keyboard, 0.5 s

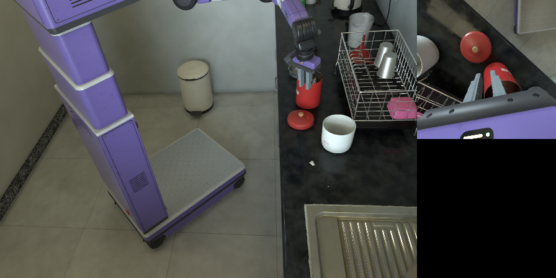R 288 884 1199, 9 99 10, -69 -1 72, 21. Camera 1859, -9 69 72, 99 12 0

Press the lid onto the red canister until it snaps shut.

> a16 f68 s43 k5 e5 j5 z31
